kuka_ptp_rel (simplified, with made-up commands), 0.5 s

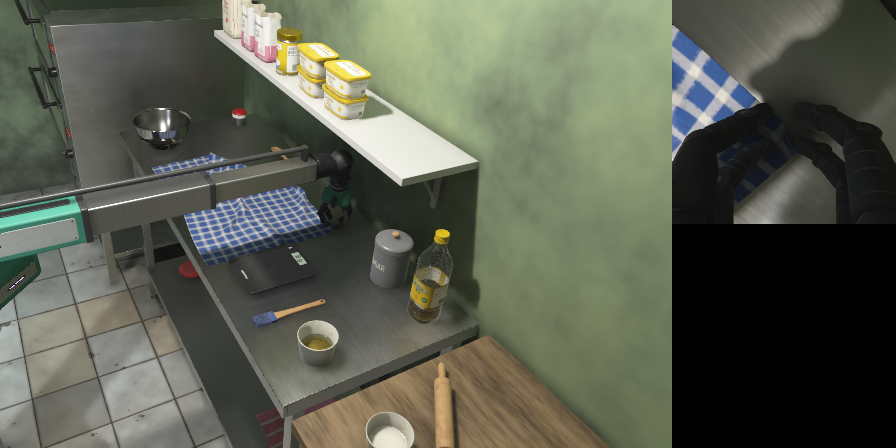R joints -46 289 292 8 -85 46, 777 800 22, -4 15 -99, 100 1 -4, 17, tips 18 -17 147, 18 16 147, -18 17 147, -18 -17 146. Torso joints 835. Camera 1059 -688 1039, -15 81 -56, 97 24 9

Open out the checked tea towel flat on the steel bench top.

PTP_REL {A1 0.15, A2 -4.1, A3 -4.1, A4 -1.49, A5 4.03, A6 -0.15}
GRIP(40.7)
SET_thumb({thumb_x 0.0, thumb_y -11.9, thumb_z 0.0})
SET_index({index_x 0.0, index_y 11.9, index_z -0.1})
SET_middle({middle_x 0.0, middle_y 11.7, middle_z -0.6})
SET_ring({ring_x 0.0, ring_y -11.5, ring_z -0.1})
